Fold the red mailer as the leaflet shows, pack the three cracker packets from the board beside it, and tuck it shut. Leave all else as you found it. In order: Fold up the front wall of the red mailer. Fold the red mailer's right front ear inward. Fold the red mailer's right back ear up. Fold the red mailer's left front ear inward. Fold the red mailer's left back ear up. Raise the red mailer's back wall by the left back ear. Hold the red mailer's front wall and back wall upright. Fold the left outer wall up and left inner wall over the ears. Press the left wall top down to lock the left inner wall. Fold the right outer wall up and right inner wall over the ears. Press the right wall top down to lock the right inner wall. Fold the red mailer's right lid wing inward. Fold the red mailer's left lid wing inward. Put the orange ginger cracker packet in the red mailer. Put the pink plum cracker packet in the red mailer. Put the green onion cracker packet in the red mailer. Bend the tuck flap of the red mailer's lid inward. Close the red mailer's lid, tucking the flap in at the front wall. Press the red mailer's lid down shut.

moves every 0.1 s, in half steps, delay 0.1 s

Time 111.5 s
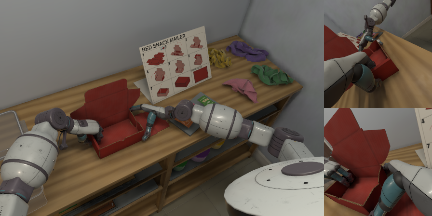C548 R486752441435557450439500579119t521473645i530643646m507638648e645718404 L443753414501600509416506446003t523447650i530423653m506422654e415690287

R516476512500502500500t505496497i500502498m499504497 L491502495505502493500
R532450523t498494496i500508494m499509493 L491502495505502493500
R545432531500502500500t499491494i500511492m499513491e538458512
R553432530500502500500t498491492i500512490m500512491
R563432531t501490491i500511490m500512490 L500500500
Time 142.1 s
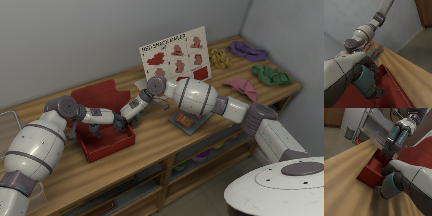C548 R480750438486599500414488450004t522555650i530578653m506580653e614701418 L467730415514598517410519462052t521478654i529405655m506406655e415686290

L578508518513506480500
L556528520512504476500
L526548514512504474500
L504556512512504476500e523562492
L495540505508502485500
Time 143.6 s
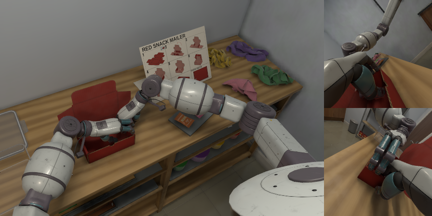C548 R480753437496600507414501449004t521554651i530577652m506578652e609699419 L476744419541586532418550471065t521478654i528392654m503393654e423708288

Li502520500m503518500
Li502522500m503520500
Li502525499m503523499
Li502526499m503524499
Li502528498m503526498
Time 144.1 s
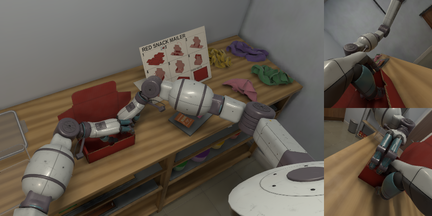C548 R480753438496600507414500449004t521554650i530577652m506579652e609699419 L477744419542584533419552471062t521478654i529396655m505396655e424709288

Li501529497m503526497
Li501529496m503527496
R497538507 L498564500t500498499i501507499m502508498
R497530507 L498558502t500496499i500503499m501504499
R497522507 L498550502i500501499m501503499
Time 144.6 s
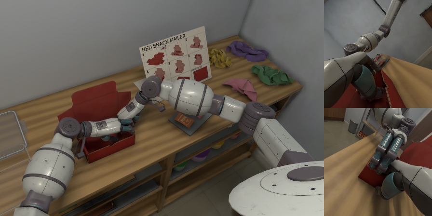C548 R480753438496600507414500449004t521554650i530577652m506579652e609699419 L476744419542585532419551470062t521476653i529393654m505394654e423709288

R495512505 L505538503i500505500m501506500
R495508505 L507526505
L509520505
L510502502490502516500
L514474500489500520500
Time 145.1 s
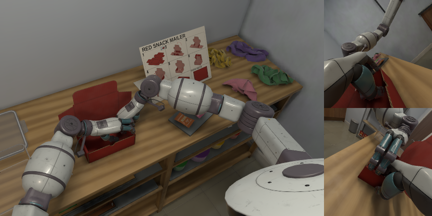C548 R480753438497600507414501449004t522554651i530577653m506579652e609699419 L477743419538588530417547469057t521474653i529396654m505397654e422707289

L518448497487498522500t500499500i501504500m501505500e474430514
L516426496489498522500t500498500i500504500m500504500e472420514
L511434494493498517500t500497500i500504500
L508468497t500506501i500504501
hold
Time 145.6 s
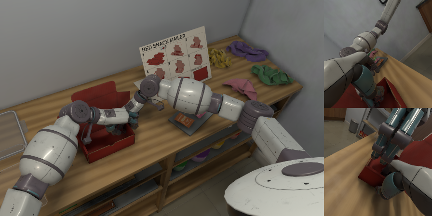C548 R479753438497600507414501449004t521554651i530578653m506579652e609698419 L480729418524594524412531465049t521473653i530403654m506404654e417692292

Li500501500
Lt500503500
hold
hold
L498506502
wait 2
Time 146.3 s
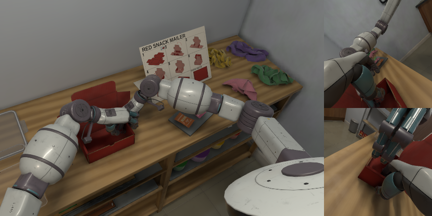C548 R479753438497600507414501449004t521554651i530578653m506579652e609698419 L480730418524594524412531465056t521480653i530404654m506404654e418693292

hold
Rt502512495i500492498m500497499 Lt500496500i500503500m500503500
Rt500501500i500499500m500499500 Lt500495500i500505500m500504500
Rt500499500i500501500m500501500 Lt500495500m500504500
Lt500495500i500505500m500504500
Rt500500499i500501500m500501500 Lt500499500i500501500m500500501
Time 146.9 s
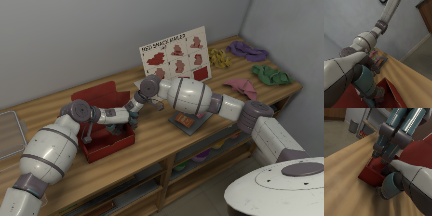C548 R479753438497600507414501449007t521552651i530578653m506580652e609698419 L480730418524594524412531465044t521474653i530410654m506409654e417693292

R502508500t500500499i500502500m500502500 Lt501492499i500505500m500502500
Rt500496500i500506501m500505500 Lt500499500i500501500
Rt500484501i500513501m500510501 Lt500496499i500503499
Rt501475502i500520502m500513502 Lt499502500i500499500m500502500
Rt501477502i500525502m500512502
